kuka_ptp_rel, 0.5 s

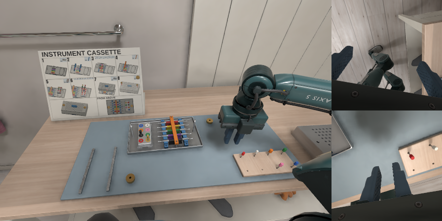R joints 66 84 -68 130 -94 90 70, 327 -335 924, 0 -1 -100, -41 -91 0, 21. L joints 114 101 -102 127 -87 102 -101, 287 423 982, 0 1 -100, 79 -62 0, 110. Torso joints 373. Base. Camera 109 -30 1310, 71 -27 -65, -35 -94 0

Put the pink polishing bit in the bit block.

R: PTP_REL {A1 -1.50, A2 27.25, A3 -6.06, A4 2.09, A5 4.68, A6 -12.23, A7 4.03}
L: PTP_REL {A1 0.03, A2 -0.08, A3 0.04, A4 -0.05, A5 0.06, A6 0.06, A7 0.03}
